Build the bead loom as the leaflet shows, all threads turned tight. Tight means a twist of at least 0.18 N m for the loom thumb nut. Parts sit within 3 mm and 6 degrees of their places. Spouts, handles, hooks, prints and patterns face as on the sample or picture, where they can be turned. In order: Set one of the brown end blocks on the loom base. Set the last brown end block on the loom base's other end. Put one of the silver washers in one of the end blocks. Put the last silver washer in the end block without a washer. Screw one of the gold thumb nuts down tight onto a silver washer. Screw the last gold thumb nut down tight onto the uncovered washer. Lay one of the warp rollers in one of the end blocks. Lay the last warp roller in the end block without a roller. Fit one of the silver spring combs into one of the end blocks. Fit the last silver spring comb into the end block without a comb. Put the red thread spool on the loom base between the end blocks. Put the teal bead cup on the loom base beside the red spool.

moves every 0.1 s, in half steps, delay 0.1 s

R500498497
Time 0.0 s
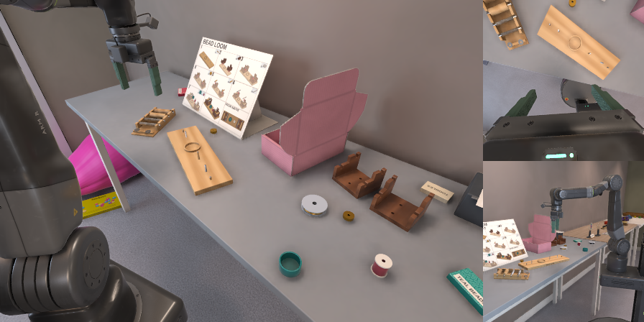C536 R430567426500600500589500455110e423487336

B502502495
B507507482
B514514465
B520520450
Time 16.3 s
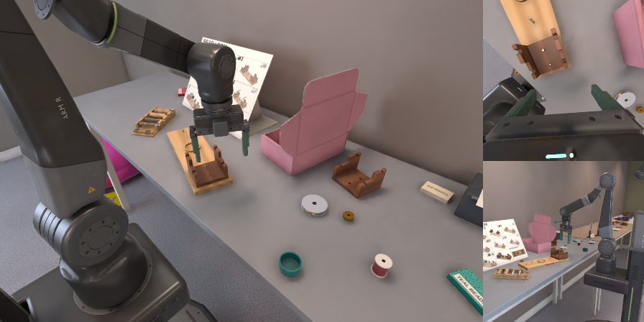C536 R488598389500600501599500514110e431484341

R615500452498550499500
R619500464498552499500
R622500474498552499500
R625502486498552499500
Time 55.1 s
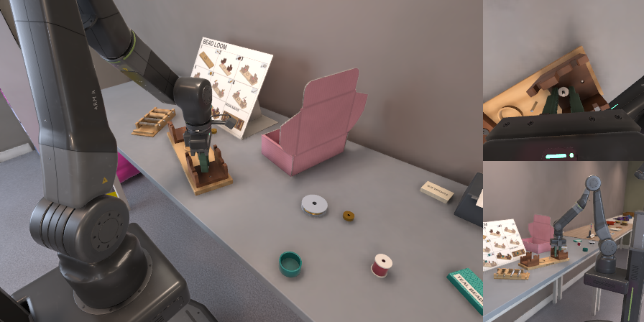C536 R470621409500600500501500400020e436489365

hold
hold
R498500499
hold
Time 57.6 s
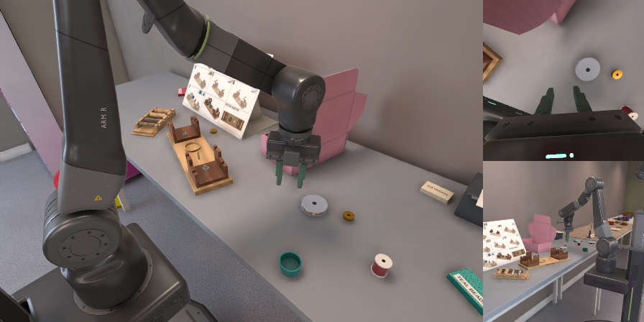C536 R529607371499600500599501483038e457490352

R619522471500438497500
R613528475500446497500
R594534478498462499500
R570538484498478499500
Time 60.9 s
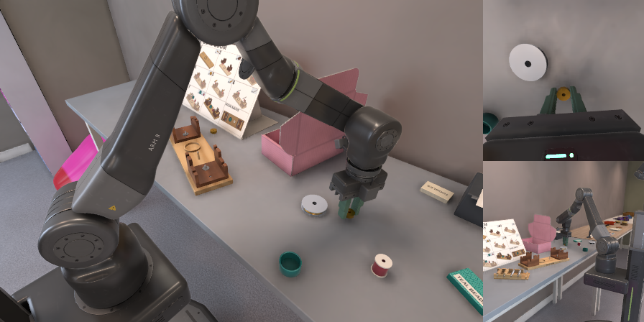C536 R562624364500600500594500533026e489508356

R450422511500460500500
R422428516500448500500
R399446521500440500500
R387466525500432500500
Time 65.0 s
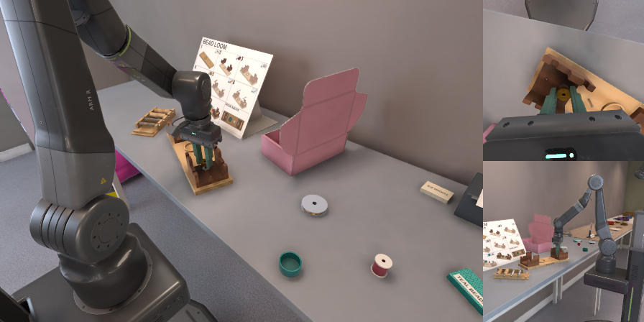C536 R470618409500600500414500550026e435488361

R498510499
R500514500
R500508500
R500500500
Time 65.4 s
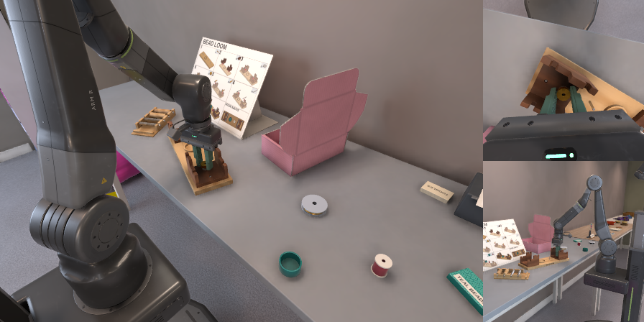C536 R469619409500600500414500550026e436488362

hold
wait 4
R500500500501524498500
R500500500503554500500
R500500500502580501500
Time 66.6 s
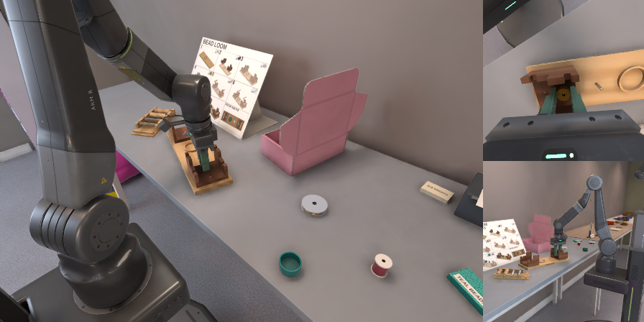C536 R469619409500600500473500596026e435488362

R502500501500610500500
R502500501500610500500
R503500500501608498500
R503500500500608500500
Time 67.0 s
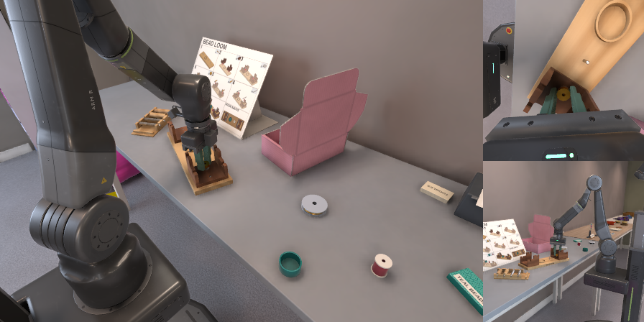C536 R469619409500600500553500585026e436488363

R503500500502610501500
R503500500501610498500
R501500498500608500500
R501500498500608500500
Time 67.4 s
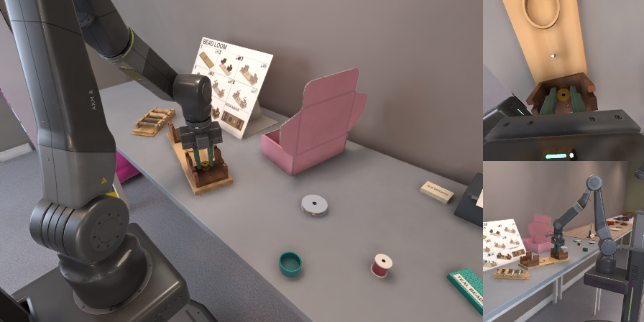C536 R470619410500600500598500518026e436488363

R502500497500610500500
R502500497500610500500
R502500497500610500500
R500500497500608500500
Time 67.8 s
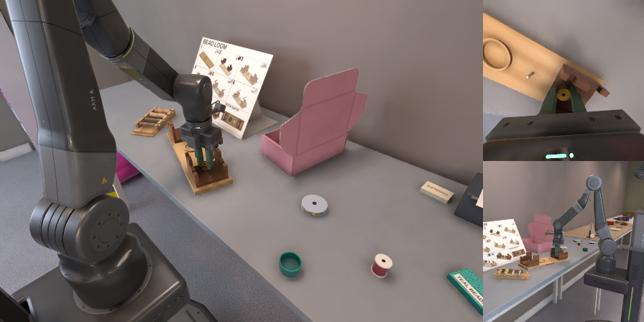C536 R470620409500600500579500439026e436488363

R500500497500608500500
R500500497502610501500
R500500497500610500500
R500500497500608500500
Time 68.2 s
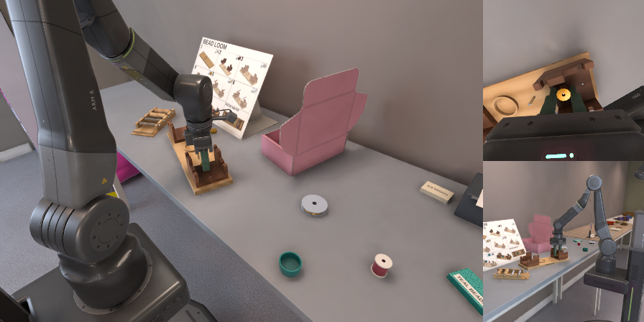C536 R470620409500600500509500400026e436488363

R500500497503608500500
R500500497500610500500
R498500499500610500500
R498500499501610498500
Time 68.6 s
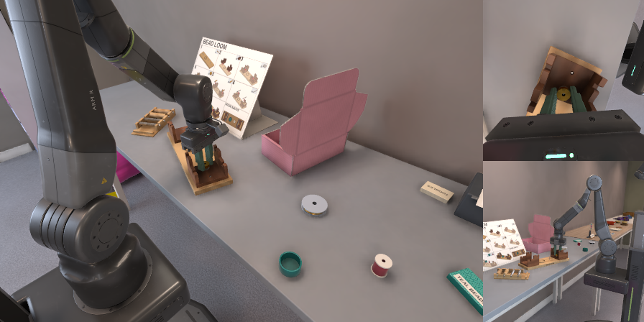C536 R470620409500600500425500434026e436488363

R498500499500606500500
R498500499500594500500
R498500499501576498500
R500500500500544500500
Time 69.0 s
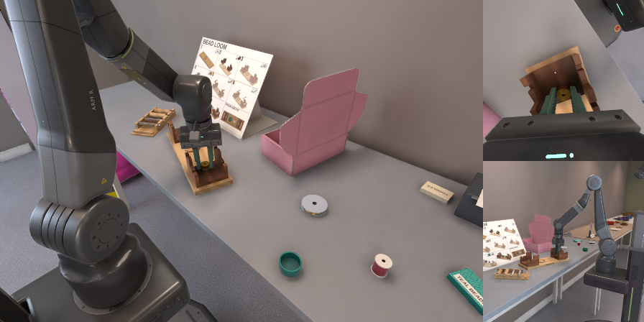C536 R470620409500600500400500496026e436488363

R500500500500516500500
hold
hold
R500500500501500498510
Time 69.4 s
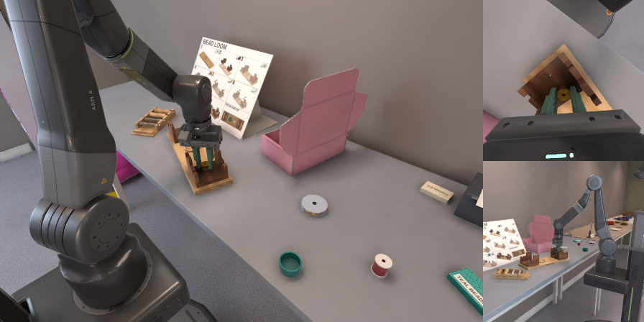C536 R470620409500600500401500516026e436488363

R500500500501500498507
hold
hold
hold
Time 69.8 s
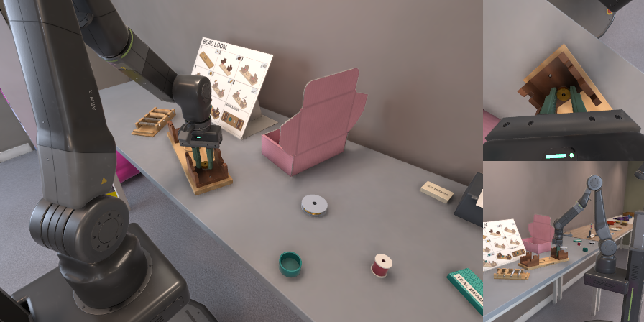C536 R470620409500600500401500516033e436488363

hold
hold
hold
R501500498500474500500
R501500498500446500500
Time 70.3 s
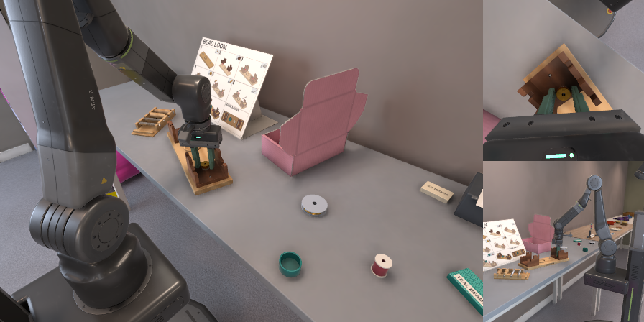C536 R470620409501600500400501508033e436488363

R500498500500420500500
R498498499500400500500
R498500499500392500500
R501500498500392500500
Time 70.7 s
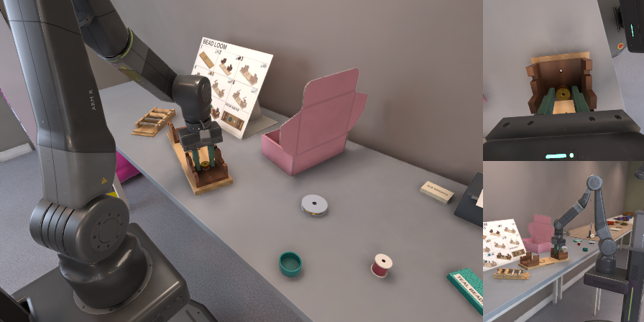C536 R470620409500600500413501450033e436488362

R501500498500392500500
R500498500500392500500
R498498499498390499500
R498500499498390499500
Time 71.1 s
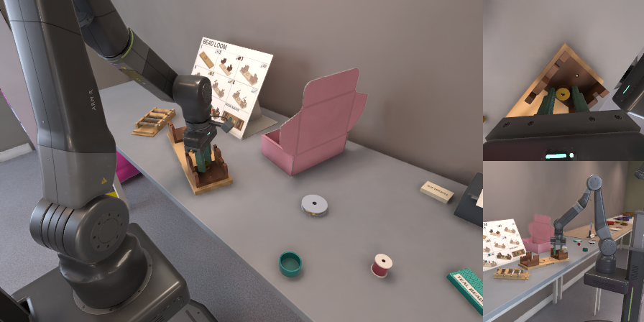C536 R470620409500600501478501403033e436488362

R501500498500392500500
R501498498500392500500
R500498500500390500500
R498500499500390500500
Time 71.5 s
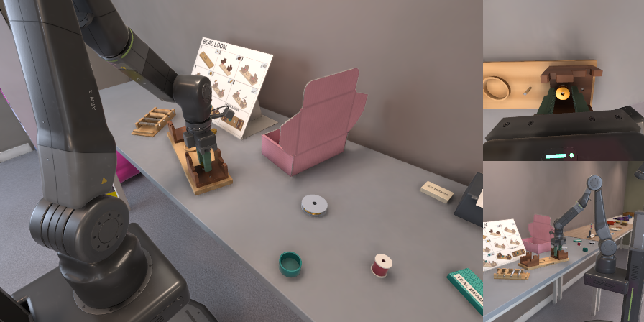C536 R470620409500600500557500418033e436488362

R500500500500392500500
R501500498498392499500
R501500498498390499500
R498498499500390500500
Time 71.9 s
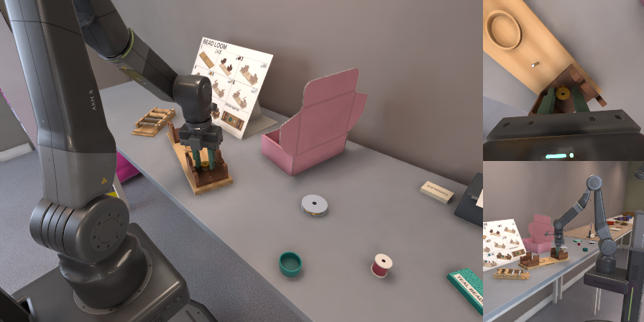C536 R470620409500600500599500487033e436488363

R498498499500392500500
R500500500500392500500
R500500500500390500500
R501498498500390500500
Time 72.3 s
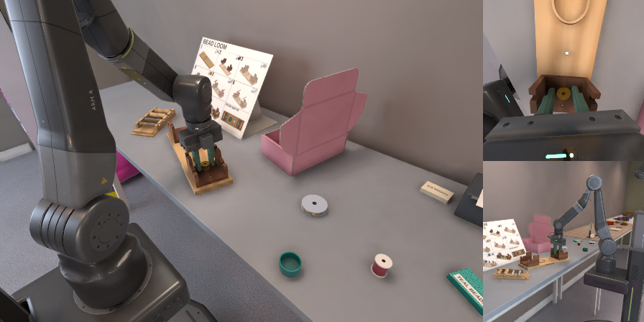C536 R470620409500600500577500564033e436488363

R501498498500392500500
R500500500501392498500
R500500500501390498500
R498498499500390500500
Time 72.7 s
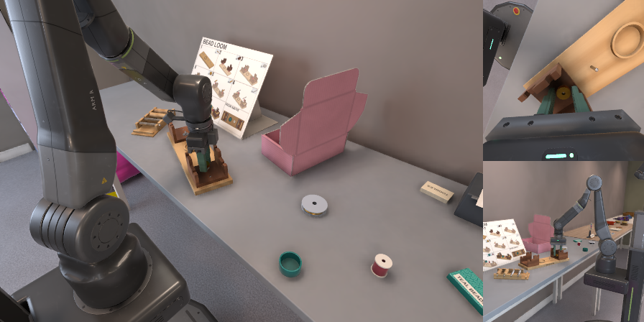C536 R470620409500600500504500600033e436488363

R500498497500392500500
R501500498500394500500
R500500500500406500500
R500500500500424500500
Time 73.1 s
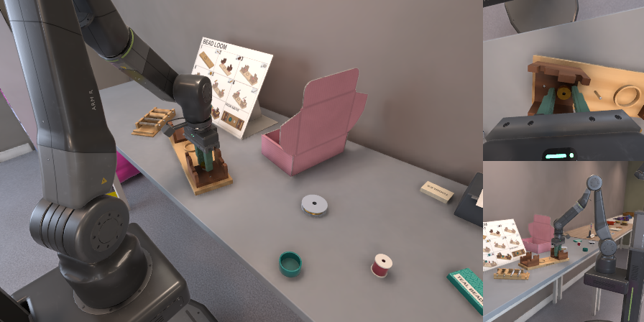C536 R470620409500600500430500572033e436488363

R498498499500456500500
R500498497500484500500
hold
hold
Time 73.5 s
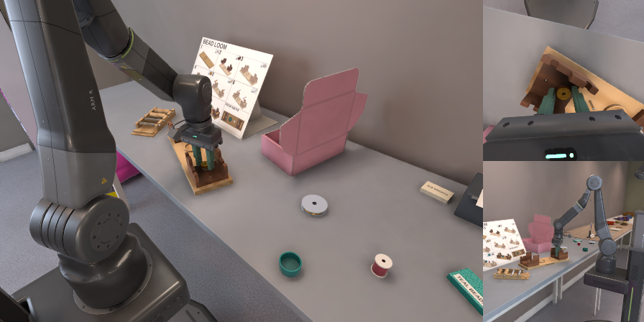C536 R470619409500600500413500549033e436488363

R500500500500502500481
hold
hold
hold
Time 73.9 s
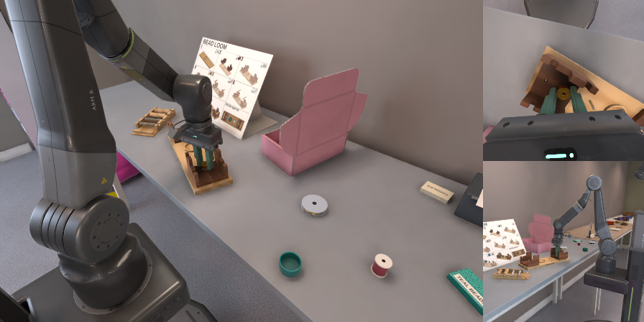C536 R470620409500600500413500550026e436488363

hold
hold
R501500498500524500500
R501500498500554500500
R501500498500580500500
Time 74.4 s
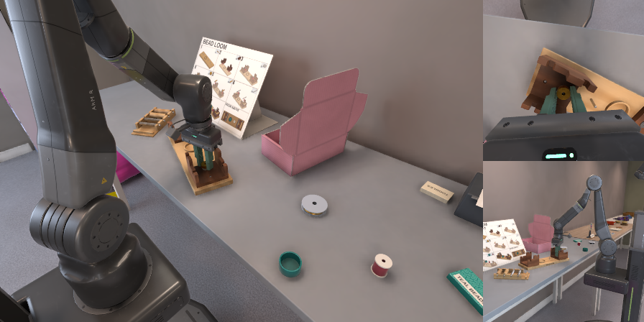C536 R470620409500600500421500561026e436488363

R501500498500598500500
R501500498500608500500
R501500498500610500500
R501500498500608500500
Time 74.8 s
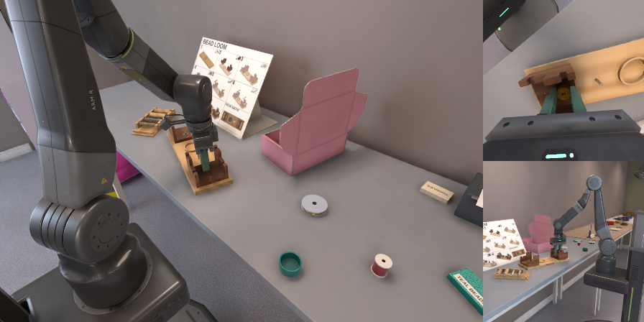C536 R470620409500600500484500599026e436488363

R501500498500608500500
R500500497500610500500
R500500497500610500500
R500500497500608500500
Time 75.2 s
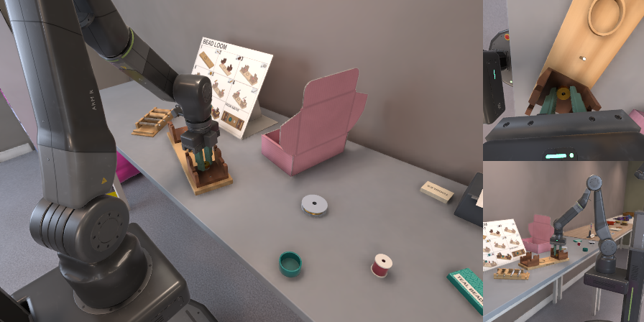C536 R470620409500600500562500579026e436488363

R500500497500608500500
R500500497500610500500
R500500497500610500500
R500500497500610500500
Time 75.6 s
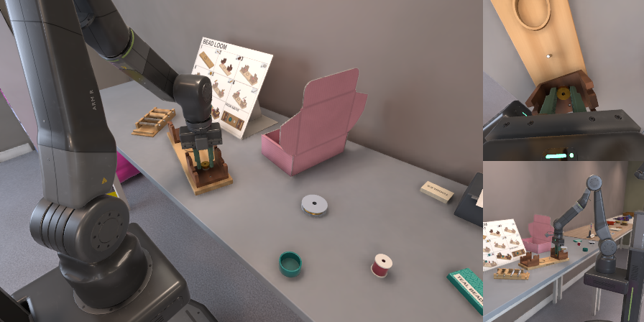C536 R470620409500600500600500507026e436488363

R500500497500610500500
R500500497500608500500
R500500497500608500500
R500500497500610500500
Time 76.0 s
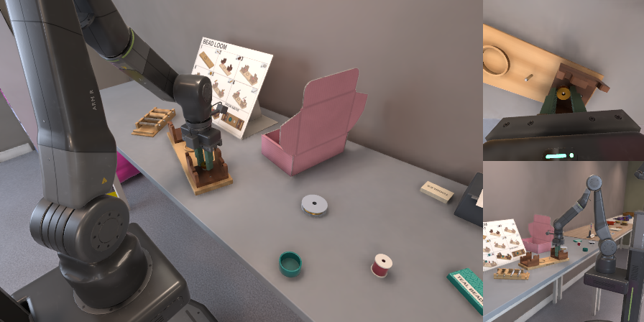C536 R470620409500600500573500432026e436488363

R500500497500610500500
R500500497500610500500
R500500497500608500500
R500500497500608500500
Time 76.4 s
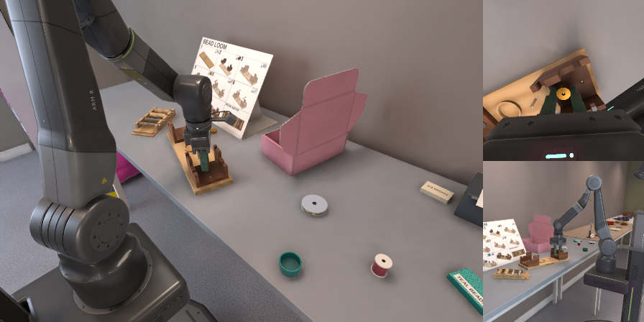C536 R470620409500600500498500400026e436488363

R500500497500610500500
R498500499500610500500
R498500499500610500500
R498500499500608500500
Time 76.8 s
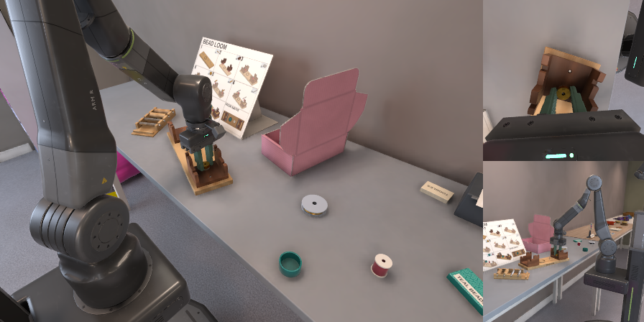C536 R470620409500600500425500434026e436488363

R500500497500606500500
R500500497500596500500
R501500498500578500500
R500500500500544500500
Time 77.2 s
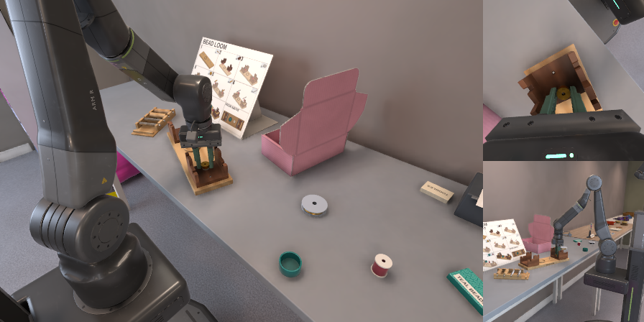C536 R470620409500600500400500510026e436488363

hold
hold
R500500500500500500510
R501500498500500500507
hold
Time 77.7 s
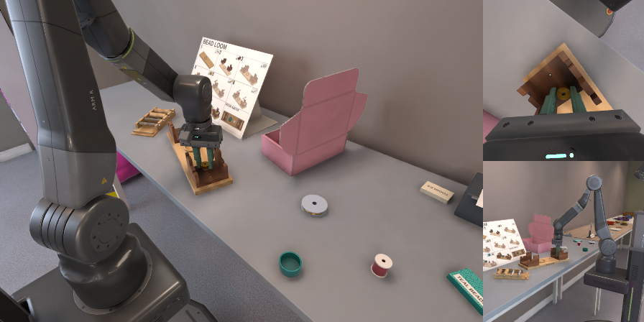C536 R470620409500600500401500516026e436488363

hold
hold
R498498499
hold
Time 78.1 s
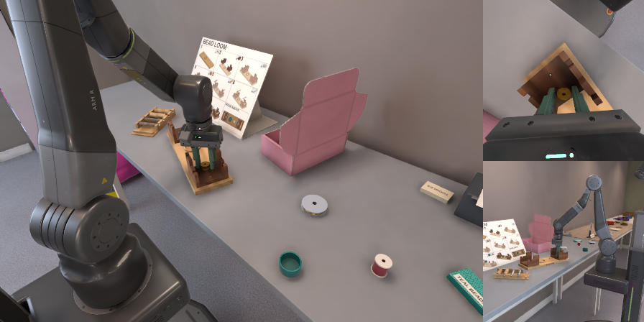C536 R470620409500600500401500516033e436488363

hold
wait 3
R500500500500476500500
R500500500500446500500
R501500498500420500500
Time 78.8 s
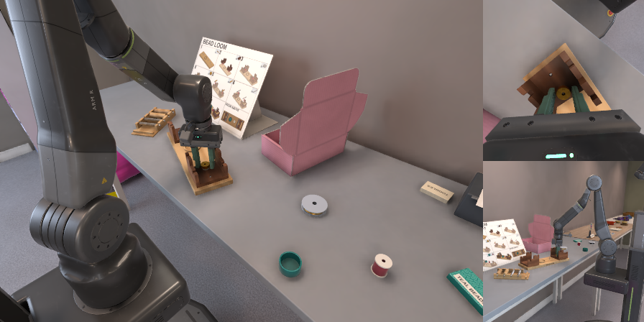C536 R470620409500600500400500508033e436488363

R500500497500402500500
R498500499500392500500
R500498500500390500500
R501498498500392500500
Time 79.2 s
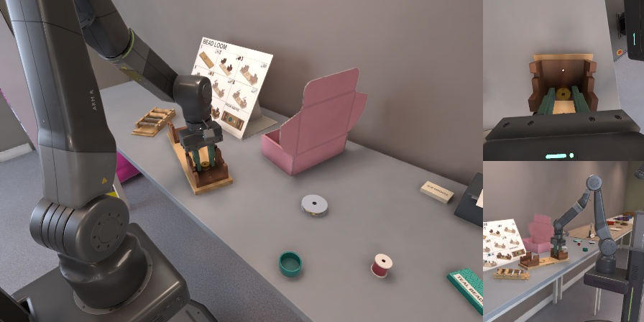C536 R470620409500600500425500434033e436488363

R500500497500392500500
R498500499500390500500
R500498500500390500500
R500498500500392500500
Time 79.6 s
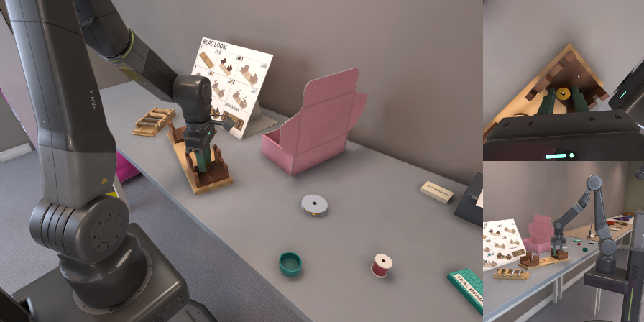C536 R470620409500600500499500400033e436488363

R501500498500392500500
R500500497500390500500
R498500499500390500500
R500498500500392500500
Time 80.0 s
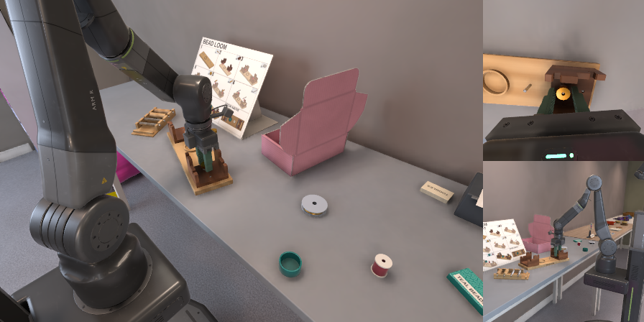C536 R470620409500600500565500424033e436488363

R501498498500392500500
R501500498500390500500
R498500499500390500500
R500500500501392498500
